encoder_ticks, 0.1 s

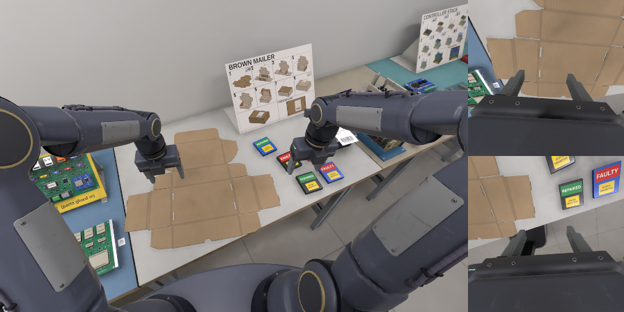R joints 11 14 3 111 -23 54 6, 393 -291 985, -1 3 -100, 0 -100 -3, 77. L joints -23 35 -13 102 -14 49 22, 458 126 950, 0 -3 -100, 0 -100 3, 80. Torso joints 537. Base. Head -10 52. Camera 46 -14 1544, 61 -11 -79, -17 -98 0
2169,2208,2079,3316,1782,2668,2113,77,1790,2442,1903,3204,1888,2606,2293,80,537,0,0,2048,1934,2639

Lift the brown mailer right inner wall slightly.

2144,2312,2073,3329,1753,2564,2181,77,1891,2460,1895,3222,1884,2537,2204,80,537,0,0,2048,1932,2639
